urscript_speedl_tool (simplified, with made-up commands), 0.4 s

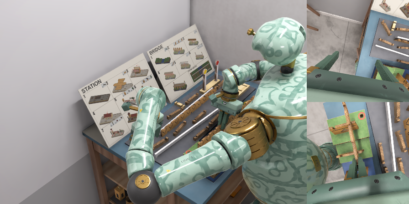R 227 912 1077, -18 97 -19, -73 0 69, 5. L -72 833 908, -15 98 13, 66 0 75, 110. Base. Camera 1037, -3 59 81, 100 5 0

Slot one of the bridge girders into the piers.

right: speedl(in_tool([0.002, 0.001, 0.021, 0.00, 0.00, 0.00]), a=5)
right: rq_move(255)
left: speedl(in_tool([0.000, 0.000, 0.000, 0.00, 0.00, 0.00]), a=5)
left: rq_move(0)
set_base([0.000, 0.000, 0.000])
